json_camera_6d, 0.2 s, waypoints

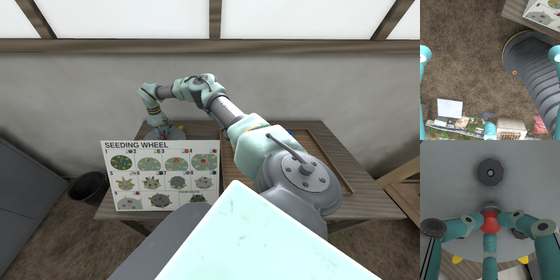R -259 -30 766, 0 69 72, -86 37 -35, 19, tips 0 -17 145, 16 9 146, -15 8 146. L -482 107 220, 0 69 72, 64 -55 53, 142, tips 0 82 147, 71 -41 147, -71 -41 147. Base. Head -50 46. Camera 1444, 0 -69 -72
{"right": {"position": [-0.259, -0.030, 0.766], "rotation": [0.504, 0.626, -0.596, -0.864, 0.365, -0.347], "gripper": 0.019, "thumb": [0.000, -0.017, 0.145], "index": [0.016, 0.009, 0.146], "middle": [-0.015, 0.008, 0.146]}, "left": {"position": [-0.482, 0.107, 0.220], "rotation": [-0.766, -0.465, 0.444, 0.643, -0.551, 0.532], "gripper": 0.142, "thumb": [0.000, 0.082, 0.147], "index": [0.071, -0.041, 0.147], "middle": [-0.071, -0.041, 0.147]}, "base": [0.000, 0.000, 0.000], "head": [-0.873, 0.802]}

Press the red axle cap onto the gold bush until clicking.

{"right": {"position": [-0.259, -0.023, 0.774], "rotation": [0.503, 0.626, -0.596, -0.864, 0.365, -0.347], "gripper": 0.004, "thumb": [0.000, 0.005, 0.132], "index": [-0.014, -0.008, 0.124], "middle": [0.014, -0.008, 0.124]}, "left": {"position": [-0.482, 0.107, 0.220], "rotation": [-0.766, -0.465, 0.444, 0.643, -0.551, 0.532], "gripper": 0.142, "thumb": [0.000, 0.082, 0.147], "index": [0.071, -0.041, 0.147], "middle": [-0.071, -0.041, 0.147]}, "base": [0.000, 0.000, 0.000], "head": [-0.873, 0.802]}
